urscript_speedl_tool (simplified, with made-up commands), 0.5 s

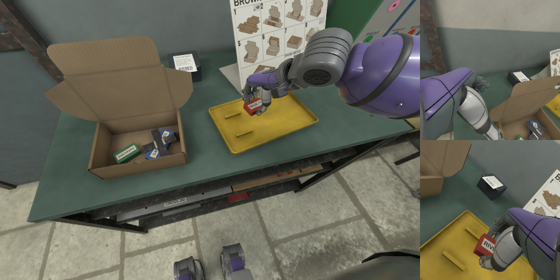R 131 359 348, 2 100 0, -50 1 86, 36, tips 16 22 124, 21 72 125, 4 73 125, -13 72 122. L -390 157 240, 61 79 7, 16 -4 -99, 96, tips 15 12 123, 21 -106 124, 4 -106 125, -13 -107 122. Base. Head -14 58. Camera 449, 0 84 54, 100 0 0

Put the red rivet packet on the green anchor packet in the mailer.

right: speedl(in_tool([0.233, 0.035, -0.039, -0.03, -0.01, -0.29]), a=5)
right: rq_move(198)
right: set_thumb([-0.002, 0.002, 0.000])
right: set_index([0.000, 0.000, 0.000])
right: set_middle([0.000, 0.000, 0.000])
right: set_ring([0.000, 0.000, 0.000])
left: speedl(in_tool([0.000, 0.000, 0.000, 0.00, 0.00, 0.00]), a=5)
left: rq_move(0)
left: set_thumb([0.000, 0.000, 0.000])
left: set_index([0.000, 0.000, 0.000])
left: set_middle([0.000, 0.000, 0.000])
left: set_ring([0.000, 0.000, 0.000])
set_base([0.000, 0.000, 0.000])
set_head([0.00, 0.00])
